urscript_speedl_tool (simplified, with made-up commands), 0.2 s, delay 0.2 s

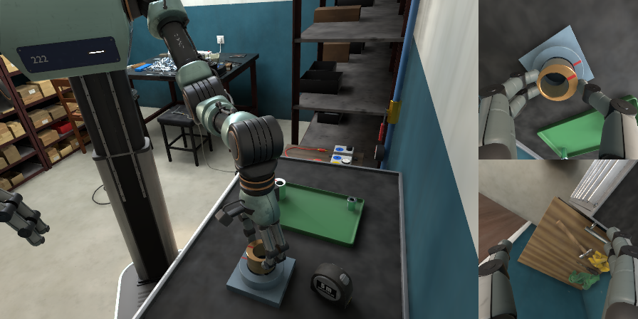R -375 279 295, 0 100 0, 97 0 23, 126, tips 0 -75 146, 12 74 147, -12 74 147. L 5 457 421, -1 100 -1, -52 1 86, 47, tips 0 32 145, 12 -33 146, -12 -32 147. Base. Camera 538, -4 51 86, 100 8 0

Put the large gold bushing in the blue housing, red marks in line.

right: speedl(in_tool([0.000, 0.000, 0.000, 0.00, 0.00, 0.00]), a=5)
right: rq_move(0)
right: set_thumb([0.000, 0.000, 0.000])
right: set_index([0.000, 0.000, 0.000])
right: set_middle([0.000, 0.000, 0.000])
left: speedl(in_tool([0.000, -0.001, 0.042, 0.00, 0.00, 0.00]), a=5)
left: rq_move(189)
left: set_thumb([0.000, 0.000, 0.000])
left: set_index([0.000, 0.000, 0.000])
left: set_middle([0.000, 0.000, 0.000])
set_base([0.000, 0.000, 0.00])
